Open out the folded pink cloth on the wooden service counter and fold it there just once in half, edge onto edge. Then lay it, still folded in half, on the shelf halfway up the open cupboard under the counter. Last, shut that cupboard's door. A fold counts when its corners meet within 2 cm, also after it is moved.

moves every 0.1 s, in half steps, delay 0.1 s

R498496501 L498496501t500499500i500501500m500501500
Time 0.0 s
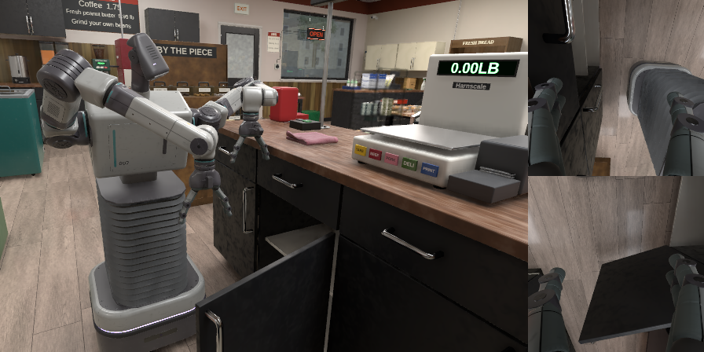C517 R460604488500600500587500550126t500425646i512574647m488574647e376504475 L491580574500600500413500450126t500575645i512426647m488426647e481520668

L497492495t500494500i500506500m500506500
L497484486t500488500i500512500m500512500
L497476475t500489500i500511500m500511500
L497468466t500491500i500511500m500511500
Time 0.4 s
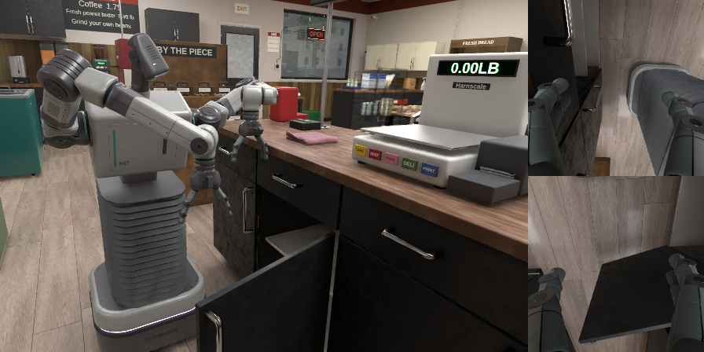C517 R460604488500600500587500550126t500425646i512574647m488574647e376504475 L491578571500600500413500450110t500564646i512437647m488437647e486519665

L495468467t500493500i500511500m500511500
L497474475t500494500i500511500m500511500
L497482486t500494500i500511500m500511500
L497490495t500494500i500511500m500511500
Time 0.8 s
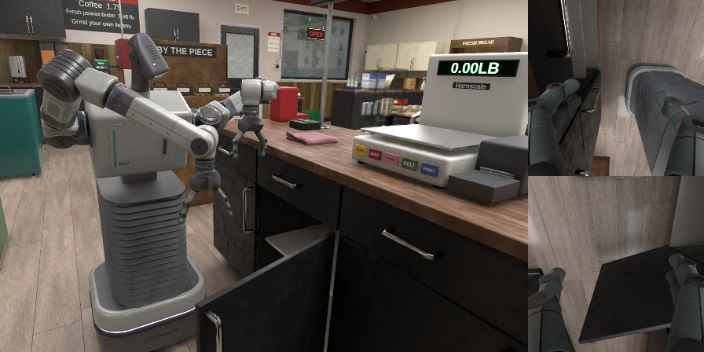C517 R460604488500600500587500550126t500425646i512574647m488574647e376504475 L490573565500600500413500450089t500556646i512450647m488450647e494519660

Lt500493500i500511500m500511500
Lt500492500i500511500m500511500
Lt500491500i500512500m500512500
Lt500491500i500512500m500512500
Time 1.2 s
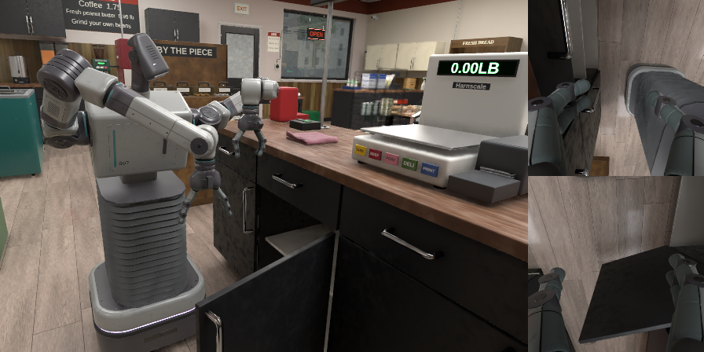C517 R460604488500600500587500550126t500425646i512574647m488574647e376504475 L490573565500600500413500450067t500547646i512463647m488463647e494519659

Lt500491500i500505500m500505500
L496494502t500491500i500505500m500505500
Lt500489500
Lt500496499i500505499m500505499
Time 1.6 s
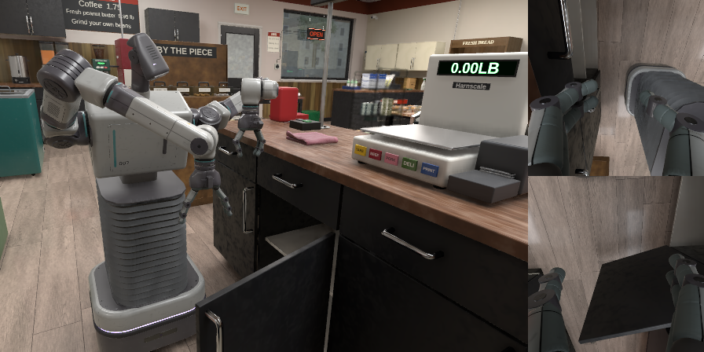C517 R460604488500600500587500550126t500425646i512574647m488574647e376504475 L490572565500600500413500450048t500536646i512471647m488471647e494519659

Lt500485496i500513497m500513497
Lt500496500i500500499m500500499
L496494502t500491498i500504499m500504499
R496486502e500498500 L497486504t500503501i500494501m500494501e510494497
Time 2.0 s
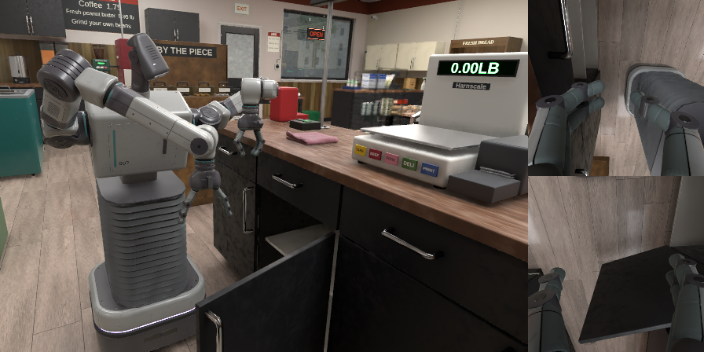C517 R460604488500600500587500550126t500425646i512574647m488574647e376504475 L490572565500600500413500450033t500526645i512476645m488476645e494519659

R496468502499500498500e497484504 L497470504499500498500e513482500
R496450502e495472507 L496456506e520468499
R496444502497500499500e495468509 L494446505497500499500e525460497
R498440501e497464512 L496442502e528456493
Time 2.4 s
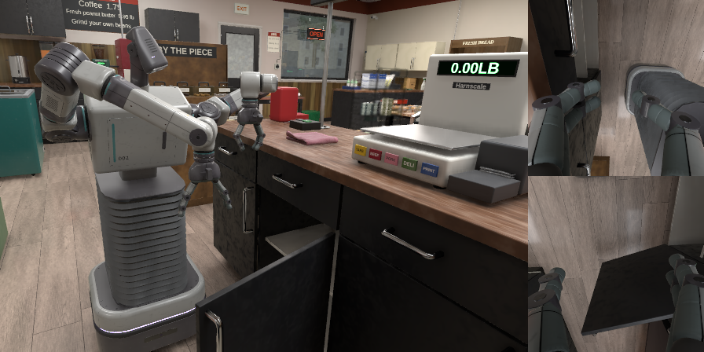C517 R460595488501600499587500550126t500425646i512574647m488574647e374498477 L490564566500600499413500450039t500529645i512472646m488472646e496513661

R498450501e500466513 L498450501e527456491
R497454499e500468513 L498454501e526458490
R497452499e497466512 L500450500e524458491
R498454501e500468513 L498452501e522460490
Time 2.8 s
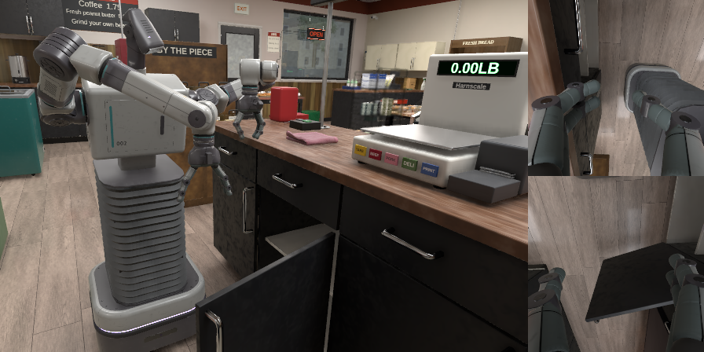C517 R460584488500600499587500550126t500425646i512574647m488574647e373489480 L490553566500600499413499450040t500529645i512472646m488472646e500504660

R496454502e500470513 L498452501e522464490
R498454501e500470513 L498454501e522468490
R497456499e500470513 L497456499e521468488
R498458501e501472513 L497454499e520470486
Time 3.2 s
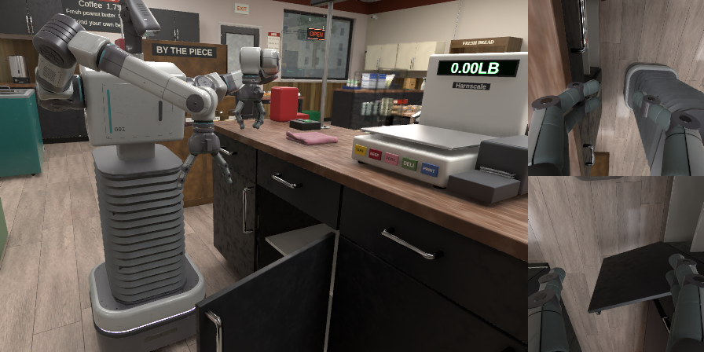C517 R460575488500600499587500550126t500425646i512574647m488574647e372482483 L490544566500600499413500450040t500529645i512472646m488472646e503496659

R497458499502500499500e501476511 L497454499502500499500e520474486
R498464501e502482510 L497462499e518480487
R497478499e503490507 L497476499e515484489
R497492499500500500500e505504502 L499490498500500500500e508492494
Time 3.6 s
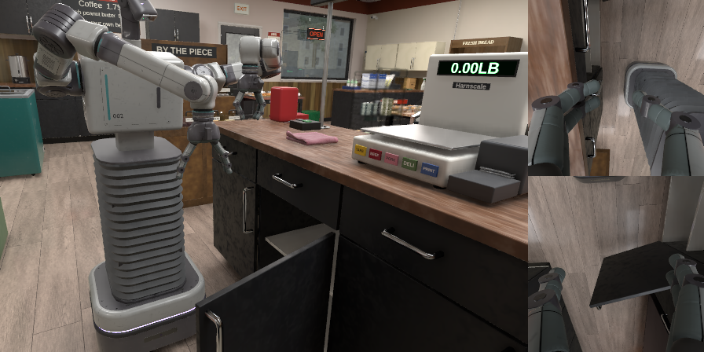C517 R460569488500600500587500550126t500425646i512574647m488574647e371477485 L490537565500600500413500450040t500529645i512472646m488472646e506491657

hold
L498500501
R500492500500500500500 L498492501500500500500
R498492501
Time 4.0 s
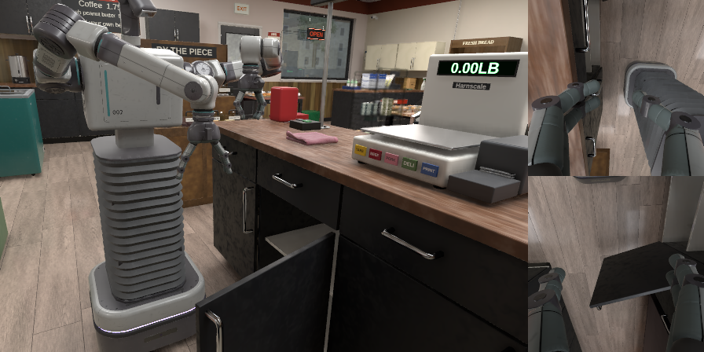C517 R461569488500600500587500550126t500425646i512574647m488574647e371478485 L490537565500600500413500450040t500529645i512472646m488472646e507490657

R495492502 L497494503
R480488496 L501496506500492500500
R465480490 L505498511500484500500
R443470482 L510498517499472498500
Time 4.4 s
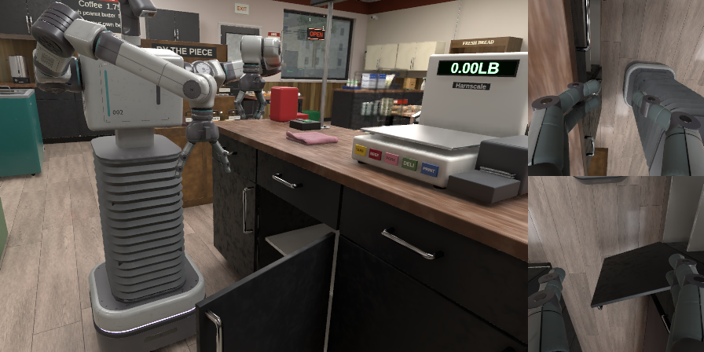C517 R457568487500600500587500550126t500425646i512574647m488574647e368476483 L491537566500600500416500445040t500529645i512472646m488472646e505488658

R431466478 L512500523499466498500
R424462477 L513498525500462500500
R424462477 L516500526500462500500
R425462474 L518500525500460500500
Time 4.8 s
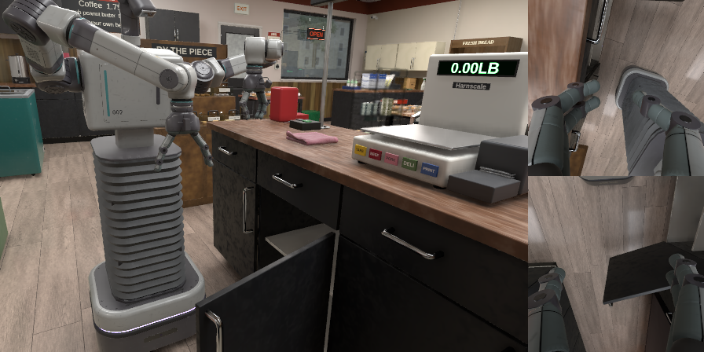C517 R443561482500600500587500550126t500425646i512574647m488574647e354469479 L494538571500600500433500426040t500529645i512472646m488472646e498480665

R425464474 L518502525500460500500
R426464476 L515500524500460500500
R426462476 L515500524500462500500
R426462476 L516500526500462500500
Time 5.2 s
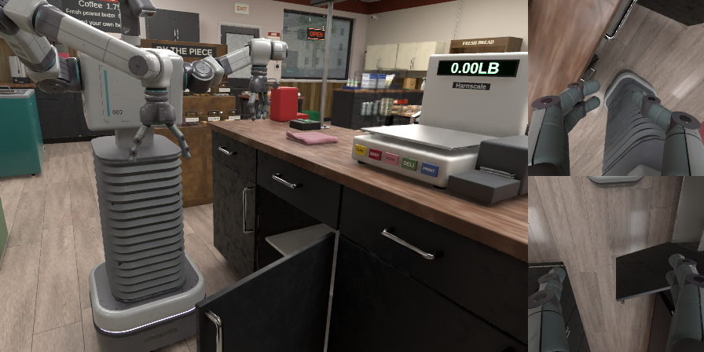C517 R428554477500600500587500550126t500425646i512574647m488574647e339464476 L498539575499600500457500410040t500529645i512472646m488472646e491475669

R426464476 L516500526500460500500
R427464478 L515500524501462497500
R426462476 L517500523501460497500
R426464476e425512494 L515500524500462500500
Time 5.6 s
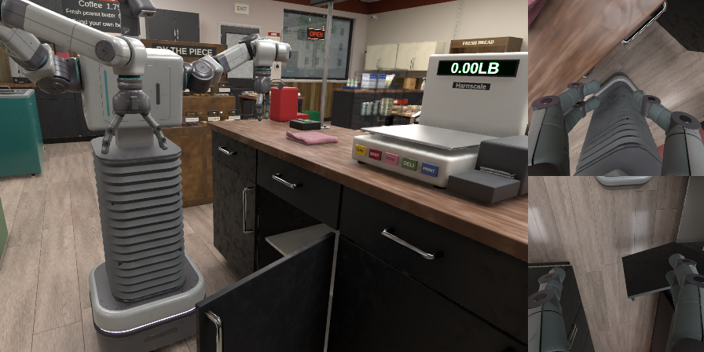C517 R413547472500600500587500550126t500425646i512574647m488574647e322462476 L502540580500600500484500401040t500529645i512472646m488472646e485470672

R428466475 L515500524500462500500
R426464476 L516500526500462500500
R426464476e424524501 L518500525500460500500
R426464476e426530502 L518500525500460500500
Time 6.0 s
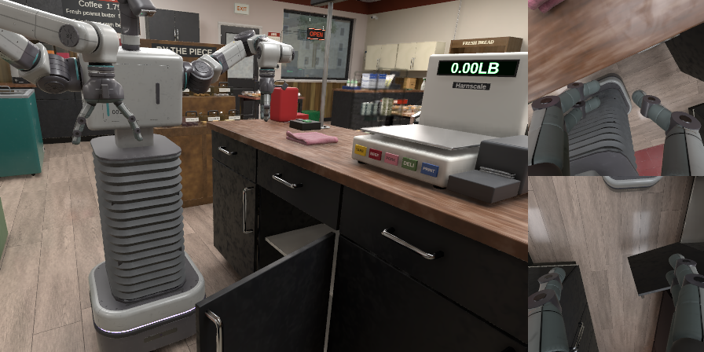C517 R398540467500600500587500550126t500425646i512574647m488574647e305465476 L506540585500600500512500401040t500529645i512472646m488472646e480467675

R425464474 L515500524502462499500
R425462474 L514500522499462498500
R428464477e437530511 L515500524499462498500
R437470482e449532508 L516502526500460500500
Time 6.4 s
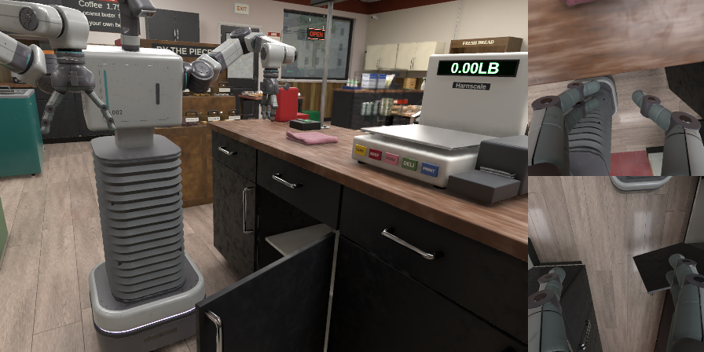C517 R383533461500600500587500550126t500425646i512574647m488574647e290470479 L510541590500600500539500408040t500529645i512472646m488472646e475464676

R451478485 L518502525500460500500
R473486493 L520500524500460500500e493494503
R490492498 L518500525500462500500e500514511
L518502525500462500500e500514511
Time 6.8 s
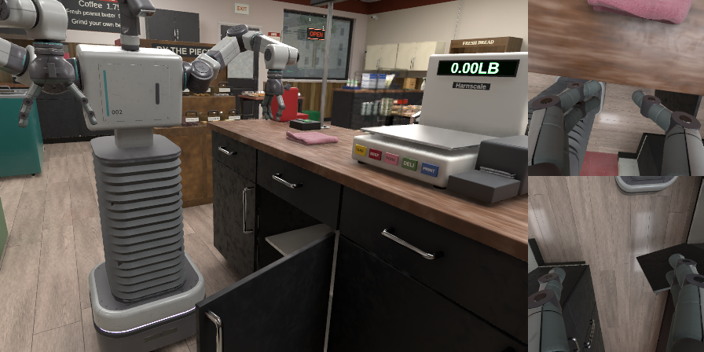C517 R377530459500600500587500550126t500425646i512574647m488574647e285473480 L514542595500600500564500423040t500529645i512472646m488472646e473463678

L518504525502462499500e495502502
L517500523502460499500e494496501
L515502524500460500500e498514510
L515500524500462500500e499516512
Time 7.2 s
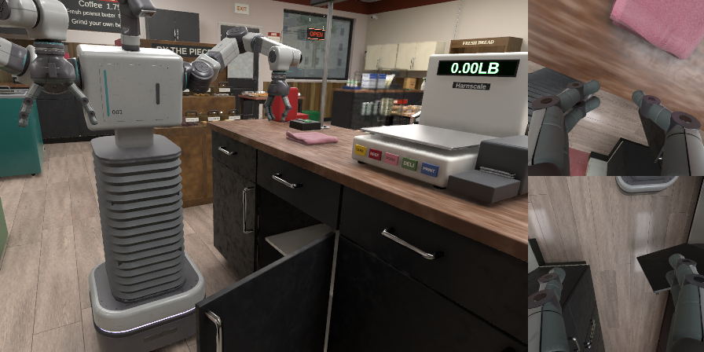C517 R377530459500600500587500550126t500425646i512574647m488574647e285473480 L518543599500600500583500444040t500529645i512472646m488472646e471465679

L516502526500462500500e495504504
L518502525500462500500e493490499
L517502523500462500500e493490499
L515500524502462499500e499510507
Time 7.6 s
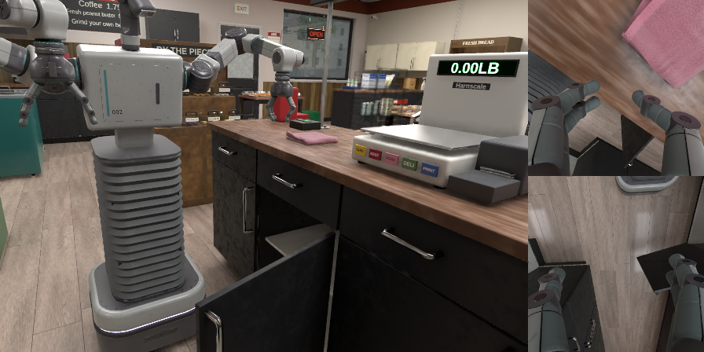C517 R377530459500600500587500550126t500425646i512574647m488574647e285473480 L522544604500600500595500469040t500529645i512472646m488472646e469464680

L515500524502462499500e502518510
L517502523499460498500e499508507
L518502525499460498500e496494500
L516502526500462500500
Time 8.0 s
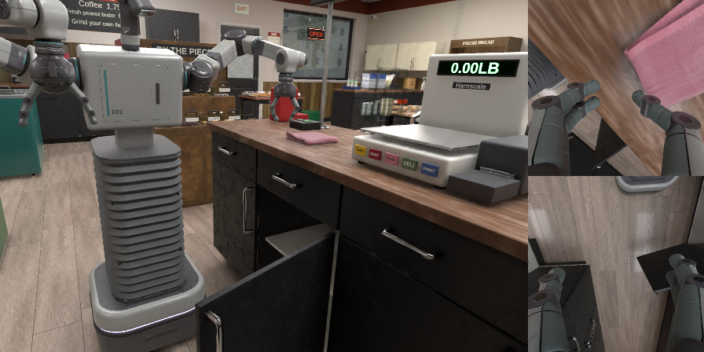C517 R377530459500600500587500550126t500425646i512574647m488574647e285473480 L526545609500600500600500497040t500529645i512472646m488472646e468466681

L515500524500462500500
L517500523500462500500
L518500525500460500500e501504502
L515502524500462500500e504520509
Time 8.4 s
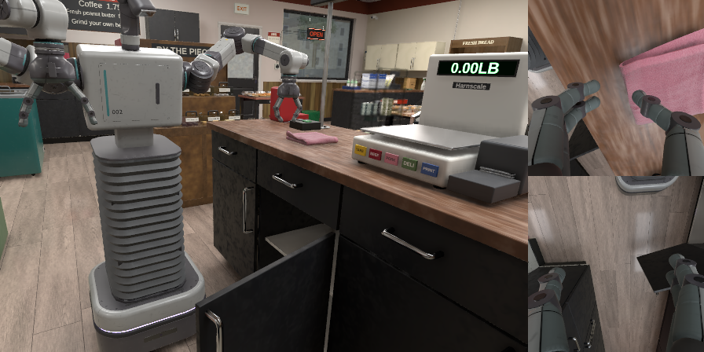C517 R377530459500600500587500550126t500425646i512574647m488574647e285473480 L529545614500600500597500524040t500529645i512472646m488472646e467465681

L515502524500462500500e503516507
L513500518500470500500e503504501
L508498514502476499500
L503498507
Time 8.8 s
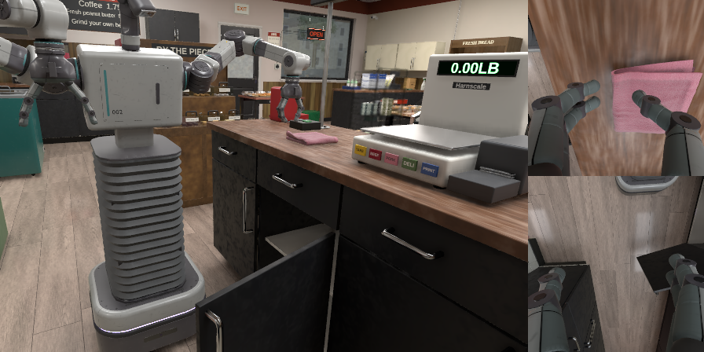C517 R377530459500600500587500550126t500425646i512574647m488574647e285473480 L533546618500600500589500546040t500529645i512472646m488472646e467467682

L500498504
L498498501499500498500
hold
hold
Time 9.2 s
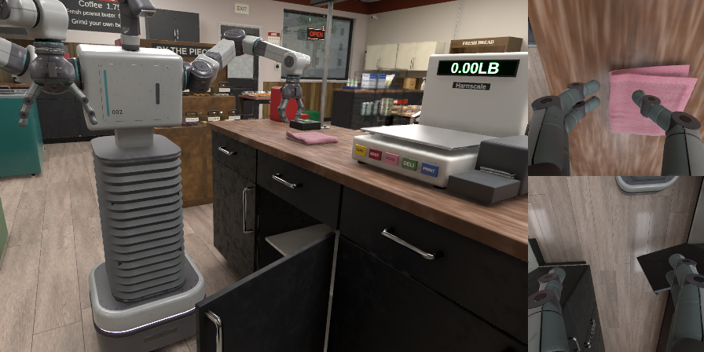C517 R377530459500600500587500550126t500425646i512574647m488574647e285473480 L533546618500600500588500547040t500529645i512472646m488472646e467466682

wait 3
R496496502
hold
R496496502
hold
hold
L487508515
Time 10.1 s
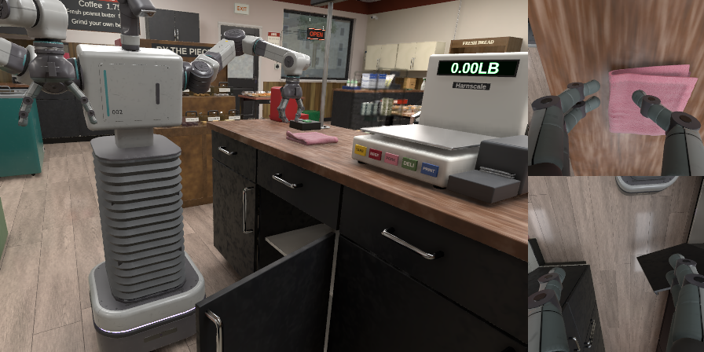C517 R377530459500600500587500550126t500425646i512574647m488574647e285473480 L533546618500600500588500547040t500529645i512472646m488472646e467466682

L476520530
L467530543
L462534548
L468534541
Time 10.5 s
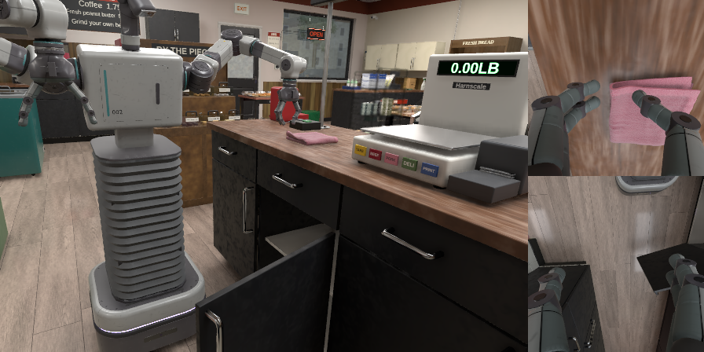C517 R377530459500600500587500550126t500425646i512574647m488574647e285473480 L528552624501600500588500547040t500529645i512472646m488472646e459466685

L476530530
L484528518
R498498501 L492522510e502510505
L496520506
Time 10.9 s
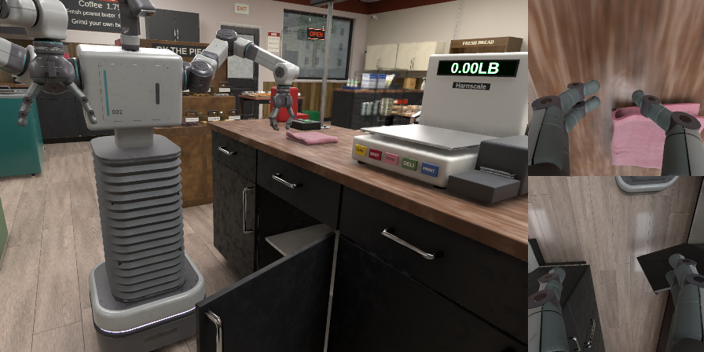C517 R377530459500600500587500550126t500425646i512574647m488574647e285473480 L524558630500600500588500547040t500529645i512472646m488472646e456467687

L497520503
L498520501
L498518501
L498510501
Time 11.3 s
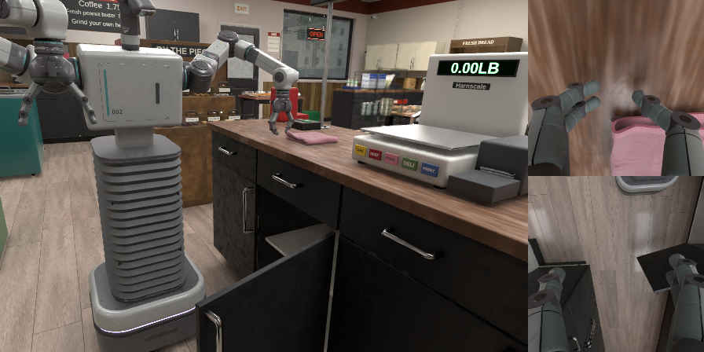C517 R377530459500600500587500550126t500425646i512574647m488574647e285473480 L524563630500600500588500547040t500529645i512472646m488472646e458468687

hold
hold
hold
L498504501
L498510501
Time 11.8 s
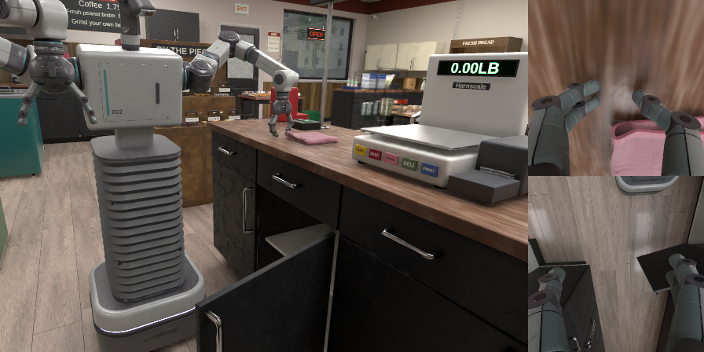C517 R377530459500600500587500550126t500425646i512574647m488574647e285473480 L524565630500600500588500547040t500529645i512472646m488472646e458468687

L498510501
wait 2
Li500499501m500499501
L499500503t500498500i500501501m500501501
L499486503t500495499i500503500m500503500
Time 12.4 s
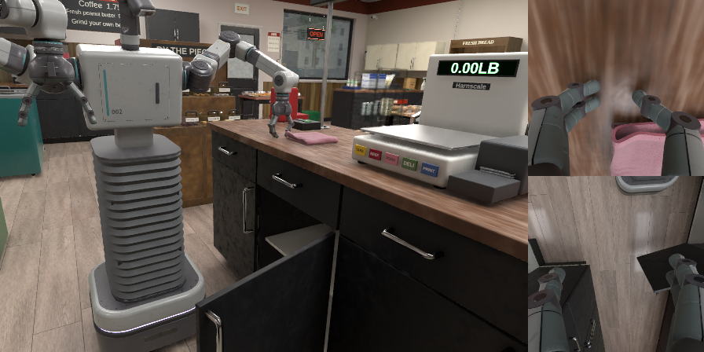C517 R376530459500600500587500550126t500425646i512574647m488574647e285473480 L524565630500600500588500547039t500529645i512473646m488473646e459469687

L499468503t500500501i500499500m500499500
L498450501
L498440496e486496502
L508444488t500501500e502514505
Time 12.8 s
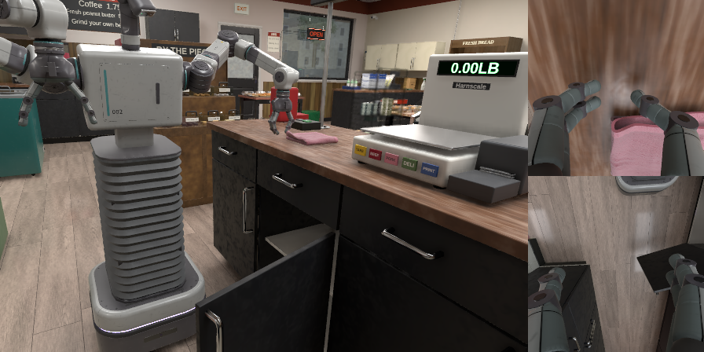C517 R377530459500600500587500550126t500425646i512574647m488574647e285473480 L524559630500600500588500547039t500528646i512472646m488472646e456467687

L518456477e524526505
L528474465e546522495
L532488459e557512485
L532500459
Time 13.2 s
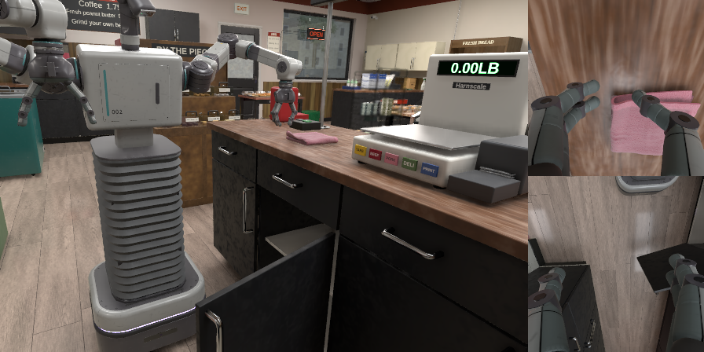C517 R377530459500600500587500550126t500425646i512574647m488574647e285473480 L528551624500600500588500547040t500529646i512472646m488472646e463471686

L528506464
L518512477
L508516488
L501520497
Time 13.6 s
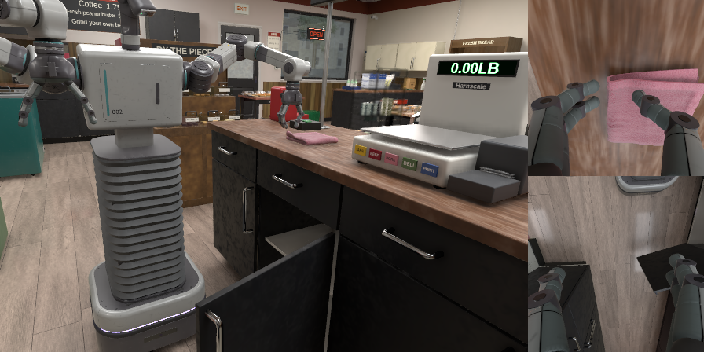C517 R377530459500600500587500550126t500425646i512574647m488574647e285473480 L534553618500600500588500547040t500529646i512472646m488472646e470472684

L498522501500500500500
L498522501
L498520501
L498512501
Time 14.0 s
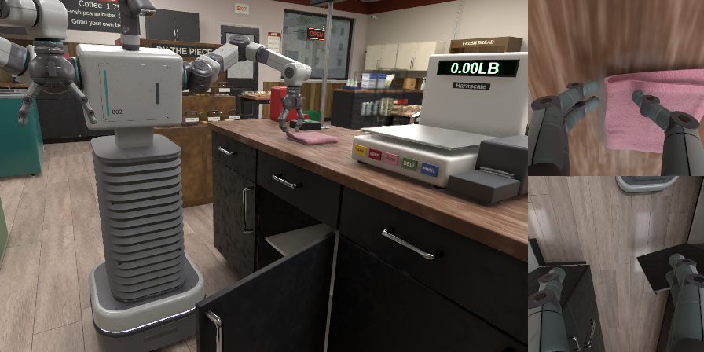C517 R377530459500600500587500550126t500425646i512574647m488574647e285473480 L534559618500600500588500547040t500529646i512472646m488472646e472473683

hold
hold
hold
Lt500495500i500504501m500504501
hold
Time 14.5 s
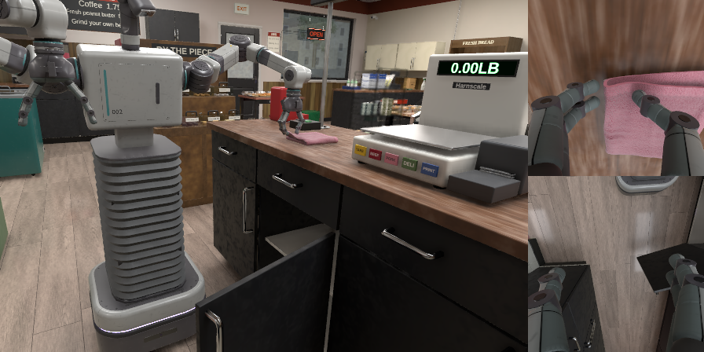C517 R377530459500600500587500550126t500425646i512574647m488574647e285473480 L534560618500600500588500547038t500528646i512472646m488472646e472473683

L498498501t500495500i500505500m500505500
Lt500495500i500506500m500506500
Lt500495500i500506500m500506500
Lt500495500i500506500m500506500
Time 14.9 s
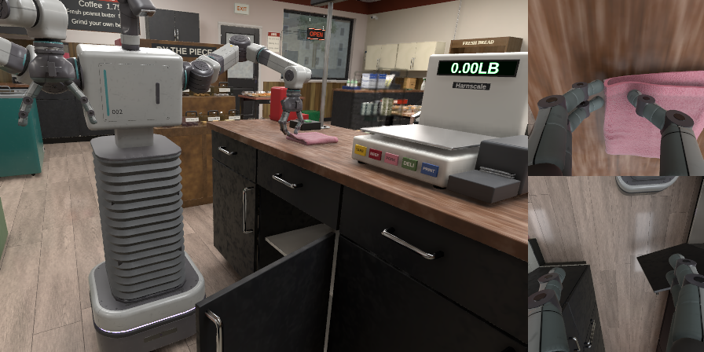C517 R377530459500600500587500550126t500425646i512574647m488574647e285473480 L534560618500600500588500547025t500521646i512479647m488479647e472473683

Lt500495500i500506500m500506500
Lt500495500i500506500m500506500
Lt500495500i500506500m500506500
Lt500495500i500506500m500506500
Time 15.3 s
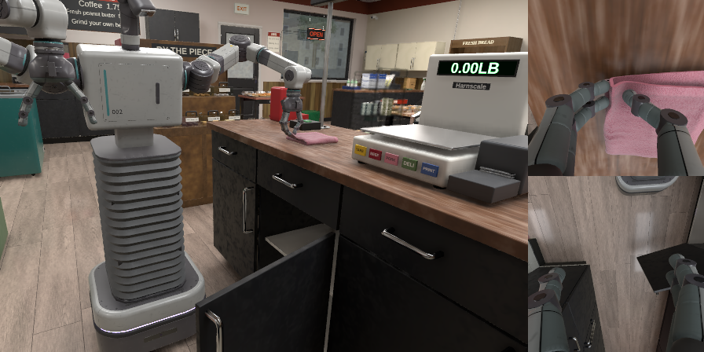C517 R377530459500600500587500550126t500425646i512574647m488574647e285473480 L534560618500600500588500547012t500515646i512486647m488486647e472473683

Lt500495500i500506500m500506500
Lt500495500i500506500m500506500
Lt500495500i500506500m500506500
Lt500494499i500507499m500506499
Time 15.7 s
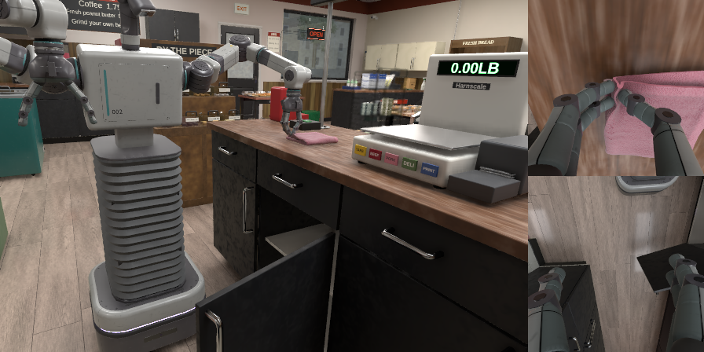C517 R377530459500600500587500550126t500425646i512574647m488574647e285473480 L534560618500600500588500547002t500511646i512491648m488492647e472473683

Lt500493499i500507499m500507499
Lt500497499i500506499m500505499
Lt500485492i500513494m500512494
Lt500472484i500523488m500522488
Lt500464476i500529482m500529483
hold
Lm500527484
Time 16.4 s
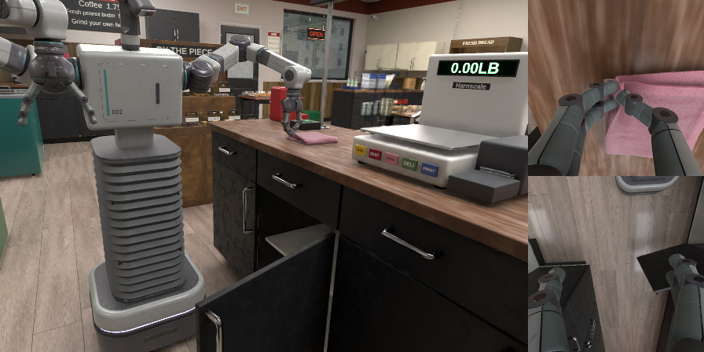C517 R377530459500600500587500550126t500425646i512574647m488574647e285473480 L534560618500600500588500547000t500509646i512495647m488496647e472473683

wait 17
L504488498500508500500
L509478496500516500500
L512472492500520500500
L513472494500522500500e513512499
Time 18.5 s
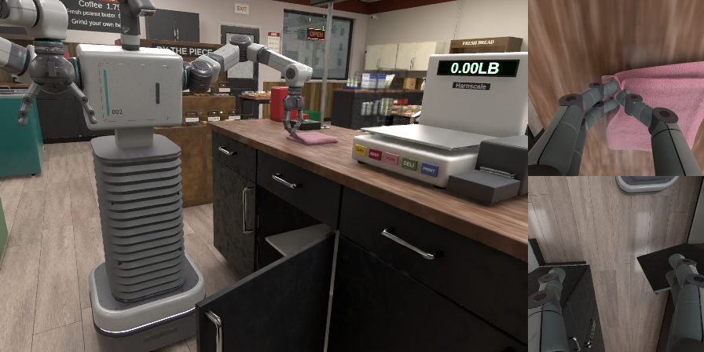C517 R377530459500600500587500550126t500425646i512574647m488574647e285473480 L536557617500600500592500539000t500509646i512495647m488496647e473473682

L513474494500522500500
L513476494500518500500
L507484497500512500500
hold
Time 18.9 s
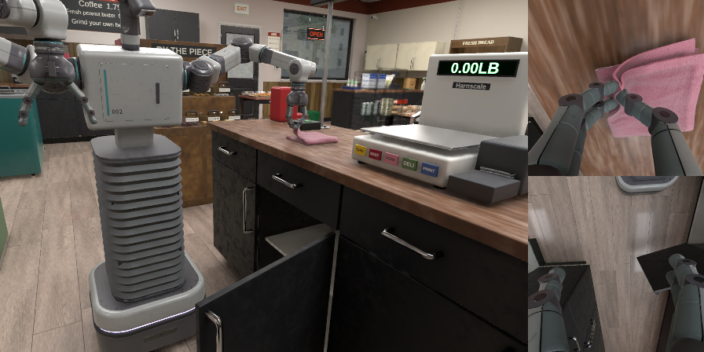C517 R377530459500600500587500550126t500425646i512574647m488574647e285473480 L539553615500600500596500527000t500508646i512495647m488496647e475475682

hold
L508496499499510498500
L522498495499524498500
L531498491500532500500
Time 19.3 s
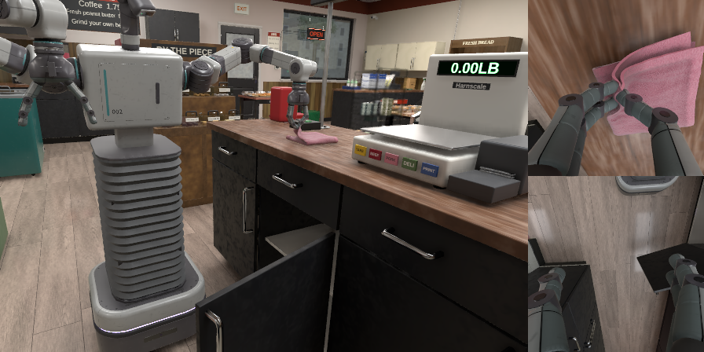C517 R377530459500600500587500550126t500425646i512574647m488574647e285473480 L541553615500600500598500519000t500508646i512495647m488496647e477476682

L534498489500536500500
L535498491500538500500
L535498491500538500500
L535498491500538500500
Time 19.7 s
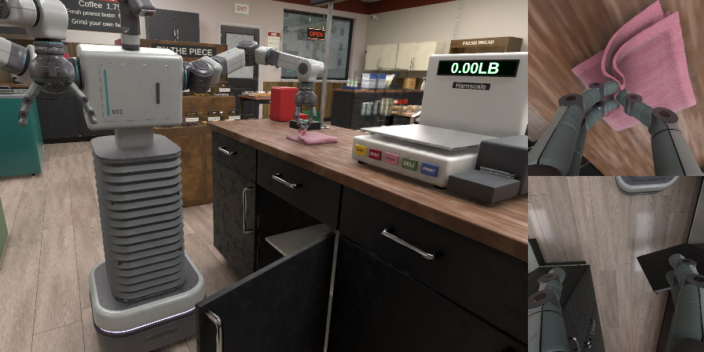C517 R377530459500600500587500550126t500425646i512574647m488574647e285473480 L549553613500600500600500492000t500508646i512495647m488496647e483479678

L535498491499538498500e532524483
L537498490499540498500e532526483
L535498491499538498500
L537498490500538500500
